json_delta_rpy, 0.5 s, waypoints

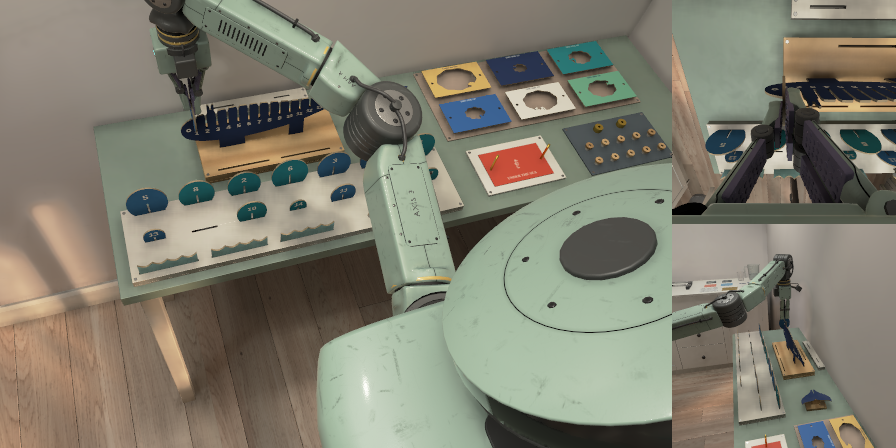R 815 201 149, 1 -1 -100, -1 -100 1, 2. Base. Camera 48 266 971, 47 -24 -85, -31 -94 9

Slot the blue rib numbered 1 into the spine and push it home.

{"arm": {"position": {"x": 0.3, "y": -2.7, "z": -22.0}, "rotation": {"roll": -0.1, "pitch": 0.0, "yaw": 0.0}, "grip": 0.00}}
